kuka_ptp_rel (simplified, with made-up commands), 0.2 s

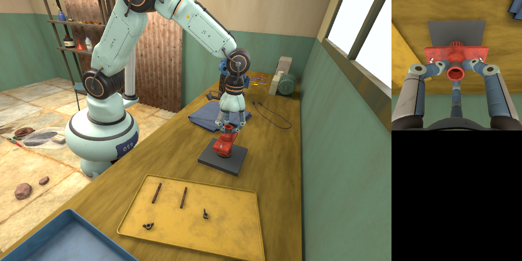R joints -10 20 94 -3 54 -46, 489 85 147, 2 -1 -100, 53 85 0, 28, tips 0 -24 145, 18 10 145, -19 10 145. Torso joints 148. Base. Camera 609 -510 526, -33 76 -55, 91 42 4

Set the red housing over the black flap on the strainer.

PTP_REL {A1 -0.06, A2 -0.10, A3 0.17, A4 -0.02, A5 -0.07, A6 0.07}
GRIP(105.2)
SET_thumb({thumb_x 0.0, thumb_y -54.1, thumb_z 8.4})
SET_index({index_x 60.3, index_y 37.7, index_z 10.2})
SET_middle({middle_x -53.4, middle_y 34.6, middle_z 9.3})
